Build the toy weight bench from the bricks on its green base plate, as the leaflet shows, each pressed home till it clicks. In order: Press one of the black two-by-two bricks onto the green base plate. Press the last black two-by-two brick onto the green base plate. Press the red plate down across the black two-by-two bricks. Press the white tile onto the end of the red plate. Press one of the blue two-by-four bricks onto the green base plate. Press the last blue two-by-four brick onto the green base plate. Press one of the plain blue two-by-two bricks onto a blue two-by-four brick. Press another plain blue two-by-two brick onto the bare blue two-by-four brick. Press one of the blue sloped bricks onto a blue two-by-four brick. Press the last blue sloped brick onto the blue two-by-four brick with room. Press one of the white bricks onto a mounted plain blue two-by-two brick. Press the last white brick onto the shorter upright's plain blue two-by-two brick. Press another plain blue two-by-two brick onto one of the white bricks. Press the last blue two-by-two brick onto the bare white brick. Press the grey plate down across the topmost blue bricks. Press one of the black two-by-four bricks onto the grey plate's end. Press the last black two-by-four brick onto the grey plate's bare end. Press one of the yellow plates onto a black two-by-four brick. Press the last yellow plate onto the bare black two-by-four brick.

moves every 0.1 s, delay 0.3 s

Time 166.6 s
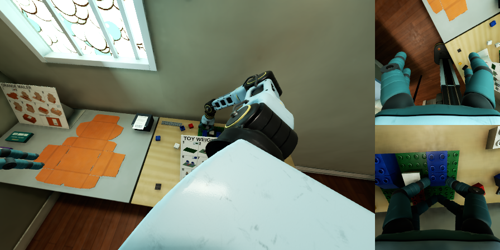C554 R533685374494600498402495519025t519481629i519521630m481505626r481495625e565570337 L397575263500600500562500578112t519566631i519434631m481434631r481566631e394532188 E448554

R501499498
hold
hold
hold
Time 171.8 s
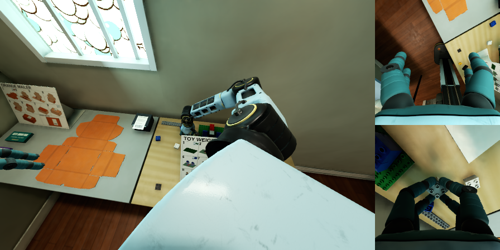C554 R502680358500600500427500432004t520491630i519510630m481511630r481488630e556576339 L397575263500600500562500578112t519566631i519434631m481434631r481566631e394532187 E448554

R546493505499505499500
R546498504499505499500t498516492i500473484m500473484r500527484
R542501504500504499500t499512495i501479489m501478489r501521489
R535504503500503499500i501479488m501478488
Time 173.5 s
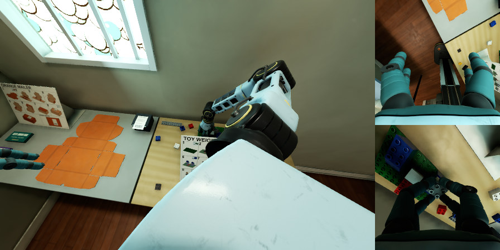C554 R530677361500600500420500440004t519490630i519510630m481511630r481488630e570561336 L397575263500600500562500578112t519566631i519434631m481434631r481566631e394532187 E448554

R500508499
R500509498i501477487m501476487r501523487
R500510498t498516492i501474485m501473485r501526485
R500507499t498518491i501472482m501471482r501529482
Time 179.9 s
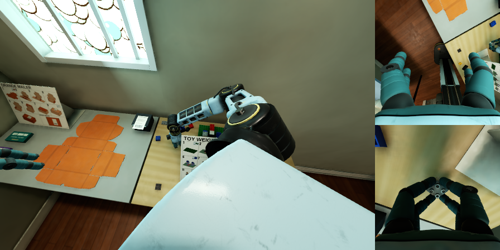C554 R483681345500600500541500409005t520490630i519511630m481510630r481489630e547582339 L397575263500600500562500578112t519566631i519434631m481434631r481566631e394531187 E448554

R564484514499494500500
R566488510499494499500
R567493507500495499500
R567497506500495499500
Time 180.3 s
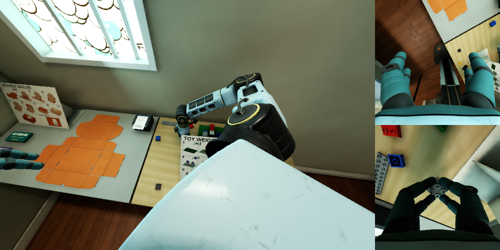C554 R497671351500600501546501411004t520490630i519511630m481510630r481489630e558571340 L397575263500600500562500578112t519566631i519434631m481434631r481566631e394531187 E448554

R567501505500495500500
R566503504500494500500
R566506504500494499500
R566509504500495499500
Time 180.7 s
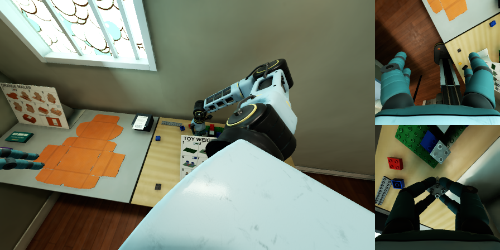C554 R519669355500600500552500414004t520490630i519511630m481510630r481489630e570559337 L397575263500600500562500578112t519566631i519434631m481434631r481566631e394532187 E448554

R559511503500496499500
R546513502500497500500
R529513501500497500500
R514513500
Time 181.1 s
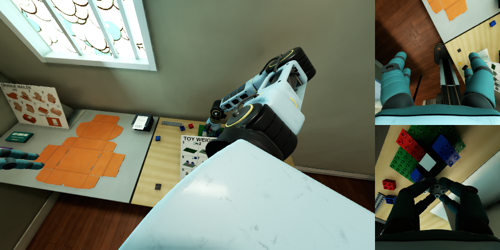C554 R541671356500600500557500418004t520490630i519511630m481510630r481489630e575551333 L397575263500600500562500578112t519566631i519434631m481434631r481566631e394532187 E448554

R505510499
hold
hold
hold
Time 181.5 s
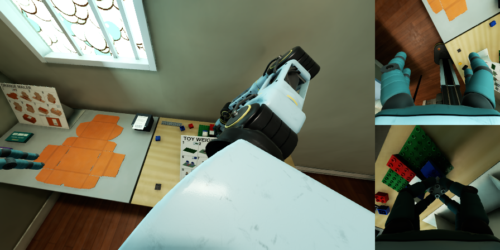C554 R553675357500600500560500420004t520490630i519511630m481510630r481489630e575551333 L396575263500600500562500578112t519566631i519434631m481434631r481566631e393532187 E448554

Rt498518490i501470481m501470481r501530481
Ri501470481m501470481r501530481
R500500499i501470481m501470481r501530481
R500501498i501470480m501470480r501530480
R500502498i501470480m501470480r501530480
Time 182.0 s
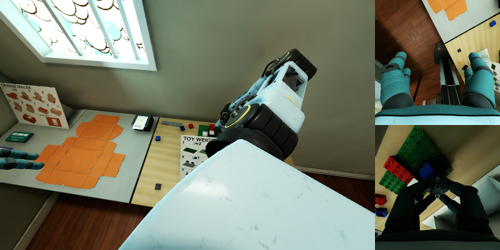C554 R554677357500600500560500420004t519490630i519511630m481510630r481489630e575552333 L396575263500600500562500578112t519566631i519434631m481434631r481566631e394532187 E448554

R500503497i501470481m501470481r501530481
R500503498i501470481m501470481r501530481
R501505498i501470481m501470481r501530481
R501507499i501470481m501470481r501530481
R500509499i501470481m501470481r501530481
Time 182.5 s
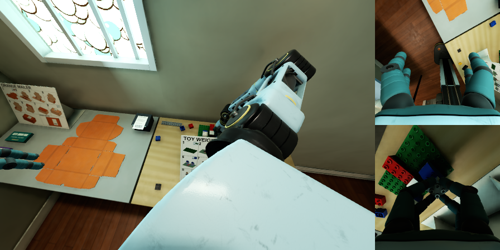C554 R554678357500600500560500420005t519490630i519511630m481510630r481489630e575553333 L396575263500600500562500578112t519566631i519434631m481434631r481566631e394532187 E448554

R500509499500501500500i501470481m501470481r501530481
R500510499i501470481m501470481r501530481
R500507499i502470481m502470481r502530481
R500503499
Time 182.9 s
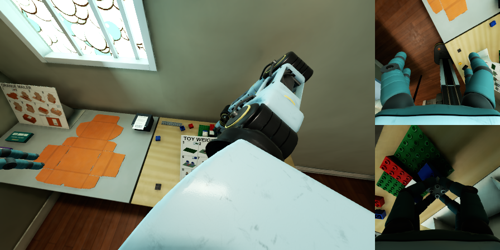C554 R554679357500600500560500420004t519490629i519511630m481510630r481489630e574554334 L396575263500600500562500578112t519566631i519434631m481434631r481566631e394532188 E448554

R500500499
R500499499
hold
hold
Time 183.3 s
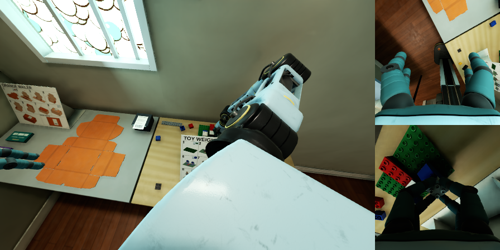C554 R554680358500600500560500420004t519490629i519510630m481510630r481490630e574555335 L396575263500600500562500578112t519566631i519434631m481434631r481566631e394532188 E448554

hold
R500499499t499515493i500477487m500477487r500523487
Rt500505498i500492497m500492497r500508497
R500498499t500499500i500501500m500501500r500499500
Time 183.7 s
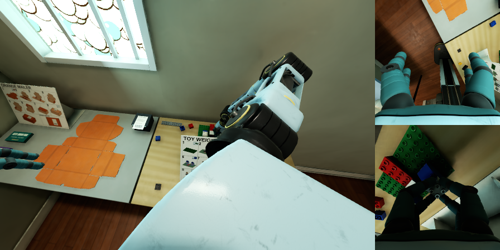C554 R554680357500600500560500420005t519490629i519511630m481510630r481489630e574554334 L396575263500600500562500578112t519566631i519434631m481434631r481566631e394532187 E448554

Rt500497500i500503500m500503500r500497500
R500497499t500495500i500504500m500504500r500495500
R500495499t499493500i500506500m500507500r500494500
R500484499t499493501i500506500m500507500r500493500
R499473499500501500500t499496501i500504500m500505500r500496500
R493469500500506500500m500502500
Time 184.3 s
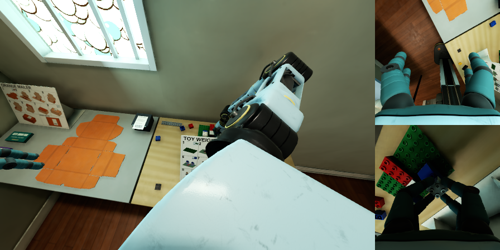C554 R554679357500600500560500420012t520486630i519514631m481514631r481486630e574554334 L396575263500600500562500578112t519566631i519434631m481434631r481566631e394532187 E448554

R483472502500515501500t500493500i500507500m500507500r500493500
R466481507500529501500t500490500i500510500m500510500r500490500
R452488512500541500500
R442496515500549500500
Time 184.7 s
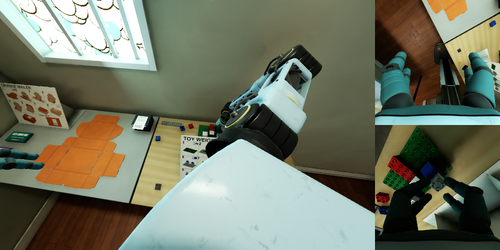C554 R553672357500600500558500419023t519480631i519520631m481520631r481480631e576548332 L396575263500600500562500578112t519566631i519434631m481434631r481566631e394532187 E448554

R439502516500552500500
R439507515500553500500
R439511515500553500500i500501500
R438514515501553500500e466541513
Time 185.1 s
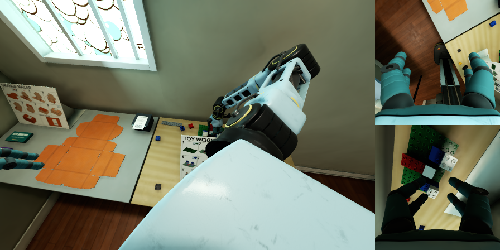C554 R539668361500600500521500402042t519471631i519529631m481529631r481471631e575550334 L396575263500600500562500578112t519566631i519434631m481434631r481566631e394532187 E448554

R438517515501553500500e459541512
R438519516501552500500e453541510
R440520515501551500500e451538506
R451520511501542500500
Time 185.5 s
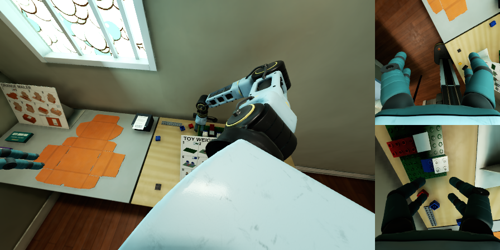C554 R519671367500600499460499408043t519470631i519530631m481530631r481470631e566563338 L397575263500600500562500578112t519566631i519434631m481434631r481566631e394531187 E448554

R464519508501531501500
R481517504501517501500
R492515501
R499510499501502500500
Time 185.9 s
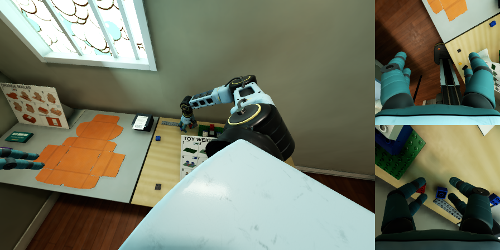C554 R499678372500600499416500446044t519470631i519530631m481530631r481470631e551576340 L397575263500600500562500578112t519566631i519434631m481434631r481566631e394531187 E448554

hold
R501500499501500500500
hold
hold
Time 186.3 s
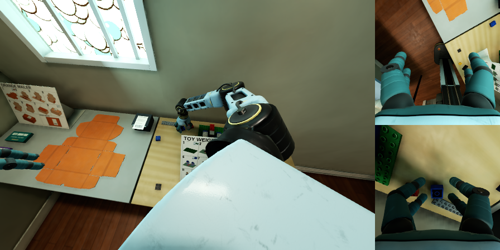C554 R494683373500600499409500460044t519470631i519530631m481530631r481470631e545581340 L397575263500600500562500578112t519566631i519434631m481434631r481566631e394531187 E448554

hold
R500506500
R500513501
R500517500
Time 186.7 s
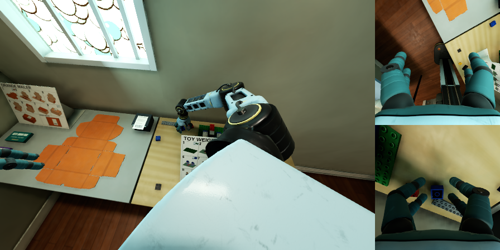C554 R494684373500600500408500460044t519470631i519530631m481530631r481470631e545581340 L397575263500600500562500578112t519566631i519434631m481434631r481566631e394531187 E448554

R500516499t500506500i500494500m500494500r500505500
R500511499t500512500i500488500m500488500r500511500
Rt500511500r500511500
Rt500501500i500497500m500497500r500503500
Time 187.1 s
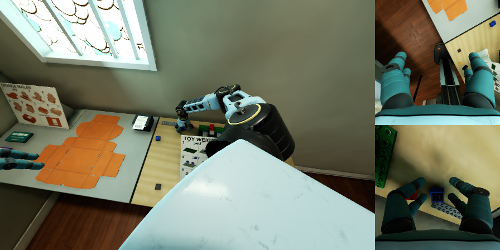C554 R494688374500600500408500460043t519471631i519530631m481530631r481470631e542584339 L397575263500600500562500578112t519566631i519434631m481434631r481566631e394531187 E448554

Rt500503499i500494498m500493498r500507498
Rt500506498i500489496m500487496r500513496
Rt500509497i500486495m500484494r500516495
hold
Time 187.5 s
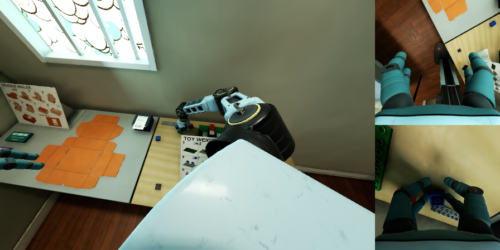C554 R494690374500600500409500460025t519480631i519520631m481522631r481477631e541586338 L397575263500600500562500578112t519566631i519434631m481434631r481566631e394531187 E448554

Ri500495498
Ri500499500
hold
hold
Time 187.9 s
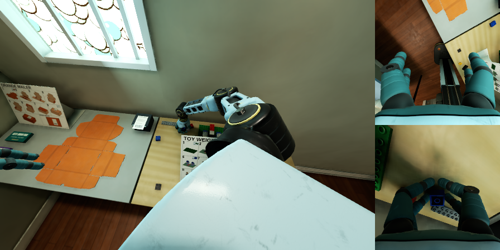C554 R494690374500600500409500460004t519488628i519507626m481521631r481478631e541586338 L397575263500600500562500578112t519566631i519434631m481434631r481566631e394531187 E448554

R501500499t500498501i500503501m500488496r500512496
R501501498t500496501i500505501m500490497r500510497
R501501497i500506502m500492498r500509498
R502501495t500497501i500505502m500492498r500508498
R503501493t500498501m500493498r500507498
R504501491t500498501i500503501m500494498
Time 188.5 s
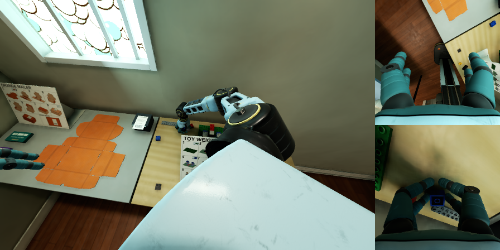C554 R494690374500600500408500460008t519486629i519510627m481521631r481478631e541586338 L397575263500600500562500578112t519566631i519434631m481434631r481566631e394531187 E448554

R504502490r500506498
R504502491
R504503492t500499500
R503503493i500501500m500495499r500506499
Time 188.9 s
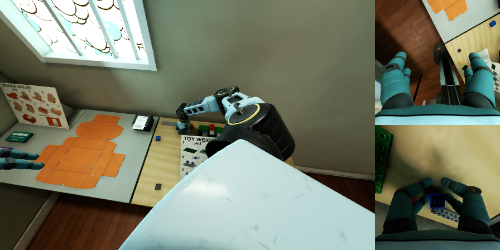C554 R495691372500600500408500460015t519483630i519514629m481521631r481478631e542585338 L397575263500600500562500578112t519566631i519434631m481434631r481566631e394532187 E448554

R503503494
R502502494
R501501496
hold
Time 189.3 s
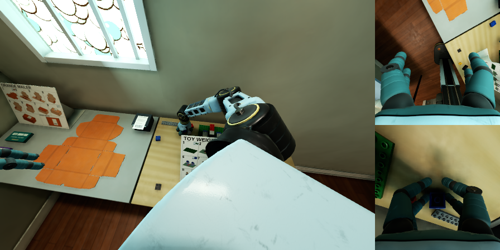C554 R496692370500600500408500460017t519482630i519516629m481522631r481478631e543585338 L397575263500600500562500578112t519566631i519434631m481434631r481566631e394531187 E448554

hold
Ri500501500
hold
hold
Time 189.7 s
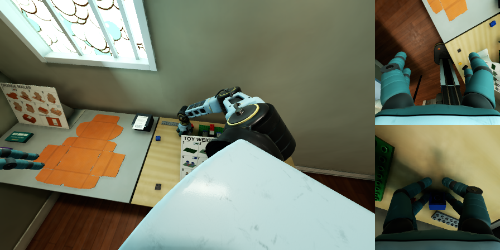C554 R496693369500600500408500460018t519482630i519516629m481522631r481478631e543586338 L397575263500600500562500578112t519566631i519434631m481434631r481566631e394531187 E448554

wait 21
Rt500498501i500501501m500496499r500504499
Rt500494501i500506502m500501500r500499500
Rt500491501i500510502m500505500r500495500
Rt500492500i500510501m500506500r500495500
Rt500495500m500505500r500495500
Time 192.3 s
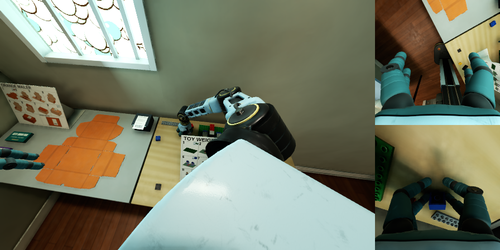C554 R496693369500600500408500460020t519481630i519517630m481522631r481477631e543586338 L397575263500600500562500578112t519566631i519434631m481434631r481566631e394531187 E448554

Rr500498500
hold
hold
hold
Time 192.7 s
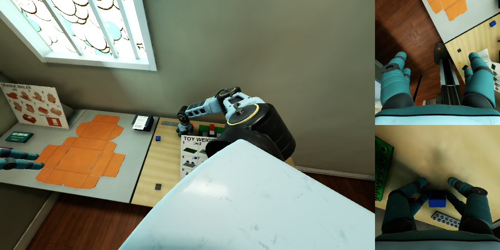C554 R496693369500600500408500460039t519472631i519528631m481528631r481472631e543586338 L397575263500600500562500578112t519566631i519434631m481434631r481566631e394531187 E448554

R501494497
R502490496500501500500
R502487495
R502488496
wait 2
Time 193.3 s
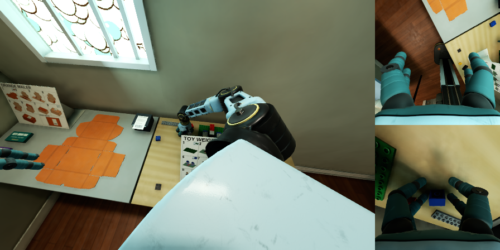C554 R496691368500600500408500460040t519472631i519528631m481528631r481472631e545585338 L397575263500600500562500578112t519566631i519434631m481434631r481566631e394531187 E448554

R500498498
Rt500505500i500494500m500495500r500506500
Rt500501500i500498500m500498500r500502500
Rt500504500i500492499m500493499r500507499
Rt500504500i500495500m500496500r500505500
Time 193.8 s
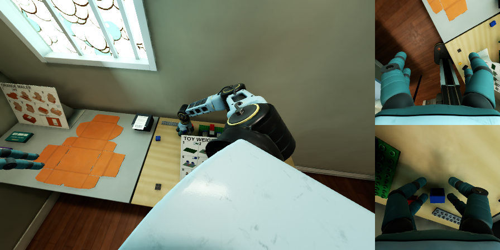C554 R496689368500600500408500460040t519472631i519528631m481528631r481472631e547583339 L397575263500600500562500578112t519566631i519434631m481434631r481566631e394531187 E448554

Rm500496500
Rt500504500i500496500m500501500r500499500
Rt500504500i500496500m500501500
Rt500504500r500499500
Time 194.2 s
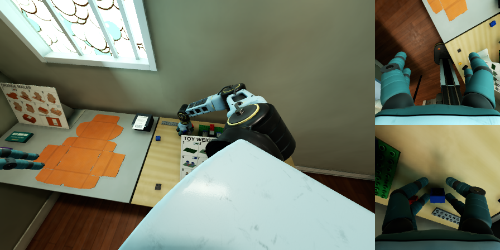C554 R496688367500600500408500460030t519476631i519522631m481523630r481477631e547583339 L397575263500600500562500578112t519566631i519434631m481434631r481566631e394531187 E448554

Ri500495499m500493499r500508499
Rt500506498i500489497m500486497r500515497
Rt500509496i500485494m500481494r500519494
Rt500507497i500488495
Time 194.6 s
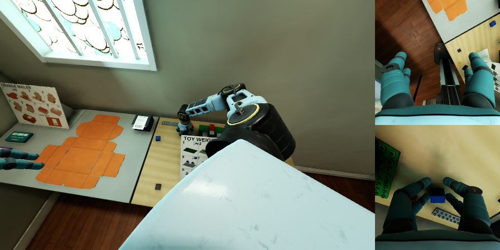C554 R496688367500600500408500460020t519482631i519518631m481524631r481477631e547583339 L397575263500600500562500578112t519566631i519434631m481434631r481566631e394531187 E448554

Ri500494497
hold
hold
hold
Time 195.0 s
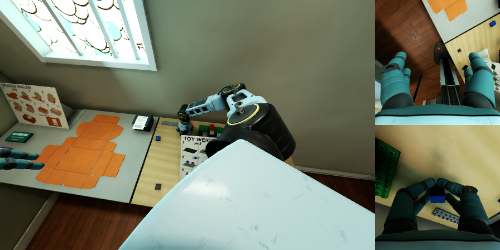C554 R496688367500600500408500460000t519490628i519505626m481522631r481479631e547583339 L397575263500600500562500578112t519566631i519434631m481434631r481566631e394531187 E448554

R501500499t500499501i500502501m500486496r500514495
R501501499t500497501i500503501m500488496r500512496
R501501497t500497501i500504502m500489497r500511497
R502500495t500497501i500504502m500490497r500510497
R503500493t500498501i500504502m500491498r500509498
R504501491t500498501i500503501
R505502490i500503501m500492498r500508498
R505503490
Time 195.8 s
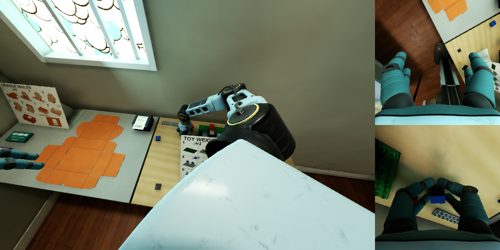C554 R497688367500600500408500461006t519487629i519508628m481522631r481479631e547583339 L397575263500600500562500578112t519566631i519434631m481434631r481566631e394532187 E448554

R504504490t500499500m500492498
R504505491
R504505492
R503505493
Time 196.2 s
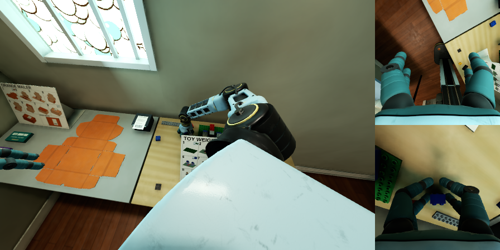C554 R498689364500600500408500460010t519485630i519511629m481522631r481479631e549582339 L397575263500600500562500578112t519566631i519434631m481434631r481566631e394532187 E448554

R502503495i500501500
Rr500507498
Rm500493498
hold
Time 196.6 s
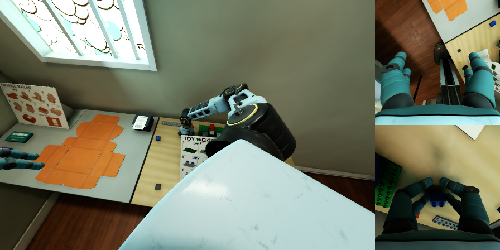C554 R499691362500600500408500460011t519484630i519511629m481522631r481479631e549583338 L397575263500600500562500578112t519566631i519434631m481434631r481566631e394531187 E448554

hold
Rt500499500i500502500m500494498r500506498
Rt500494501i500508501m500499499r500501499
Rt500489502i500514502m500504500r500494500
Rt500488501i500515502m500506500r500492500
Rm500506500r500492500
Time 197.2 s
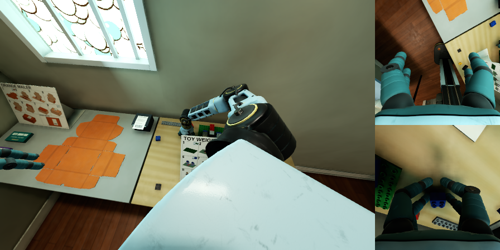C554 R499691361500600500408500460013t519484630i519513629m481523631r481479631e549583338 L397575263500600500562500578112t519566631i519434631m481434631r481566631e394531187 E448554

Rm500504500r500496500
hold
Ri500501500
hold
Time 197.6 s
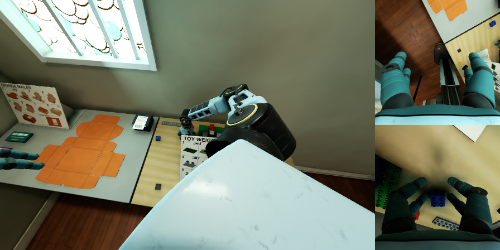C554 R499691361500600500408500460040t519471631i519528631m481528631r481471631e549583338 L397575263500600500562500578112t519566631i519434631m481434631r481566631e394531187 E448554

hold
R500496499
R500491499
R500485499
R500482499
R501481499
R500481499500499500500
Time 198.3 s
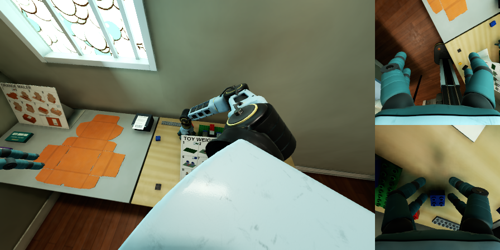C554 R499690361500600500408500460042t519471631i519529631m481529631r481471631e550582338 L397575263500600500562500578112t519566631i519434631m481434631r481566631e394531187 E448554

R499483501500492500500
R498486504500483500500t500505500i500495500m500496500r500505500
R497489507500472500500
R495492509500465500500t500505500i500495500m500496500r500505500
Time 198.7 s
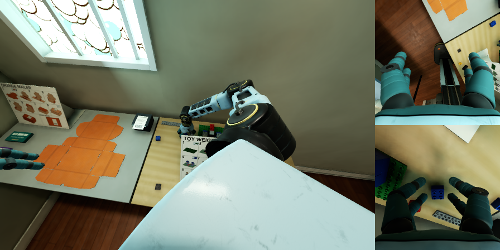C554 R499685361500600500408500460042t519471631i519529631m481529631r481471631e552579339 L397575263500600500562500578112t519566631i519434631m481434631r481566631e394531187 E448554

R495495510500460500500t500504500i500496500m500496500r500504500
R495498510500459499500t500502500i500496499r500504499
R495501509500463500500t500504499i500493498m500493499r500507498
R496503508501470500500t500501500i500497500m500498500r500502500
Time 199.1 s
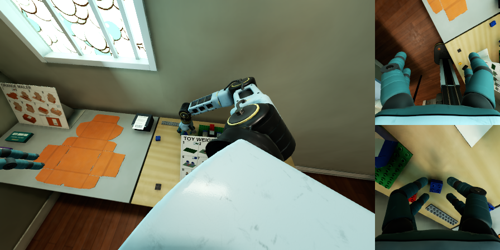C554 R498680363500600500422500437033t519475631i519525631m481526631r481475631e553577340 L397575263500600500562500578112t519566631i519434631m481434631r481566631e394531187 E448554

R498507504501481500500t500504499i500494499m500495499r500506499
R499508501t500499501i500503501m500501501r500498501
R501507499
hold
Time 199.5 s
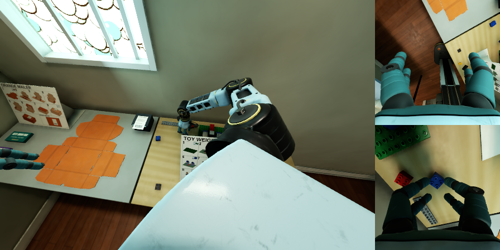C554 R496681367500600500456500410024t519479630i519519630m481521630r481480630e550578340 L397575263500600500562500578112t519566631i519434631m481434631r481566631e394531187 E448554

hold
R500499499
hold
Rr500499500
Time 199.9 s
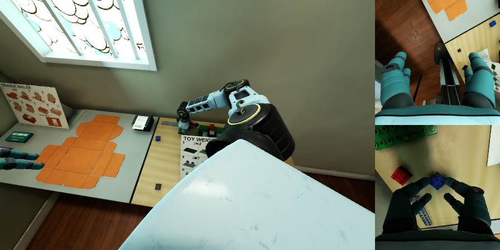C554 R496683368500600500464500407027t519479631i519521631m481521631r481479631e549579340 L397575263500600500562500578112t519566631i519434631m481434631r481566631e394531187 E448554

R500503499
R500511498500501500500
R501518498
R500519498
R500515499t500506500i500495500m500494500r500505500
R500509498
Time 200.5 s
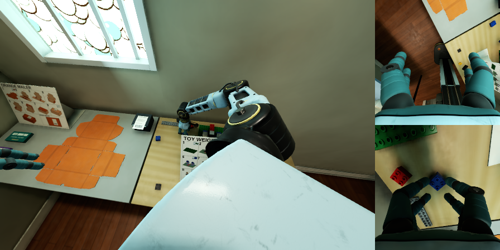C554 R496685368500600500463500407028t519478631i519522631m481522631r481478631e548580339 L397575263500600500562500578112t519566631i519434631m481434631r481566631e394531187 E448554

Rt500506500i500495500m500494500
Rt500506500i500495500m500494500r500505500
Rt500506500i500495500m500494500r500505500
Rt500506500i500495500m500494500
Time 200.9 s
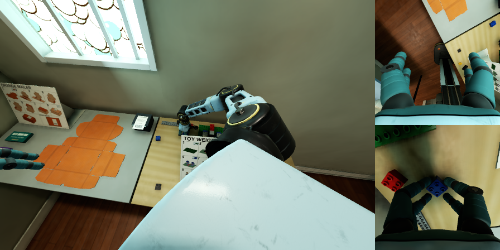C554 R496690367500600500463500407020t519483631i519519631m481518631r481481631e545584338 L397575263500600500562500578112t519566631i519434631m481434631r481566631e394531187 E448554

Rt500500499i500495500m500500499r500505500
Rt500505498i500494498m500492497r500506498
Rt500514493i500481491m500479490r500518491
Rt500522489i500471483m500468482r500528484
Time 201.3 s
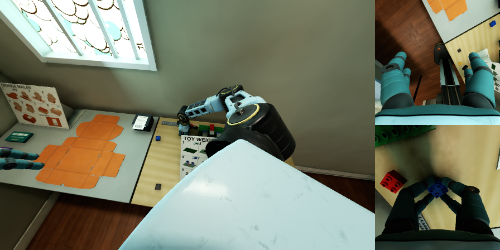C554 R496691367500600500463500407011t519488632i519515631m481513632r481485631e545584338 L397575263500600500562500578112t519566631i519434631m481434631r481566631e394531187 E448554

Rt499522488i500468480m500467479r500531481
hold
R501498499i500470481
R501491499m500470480
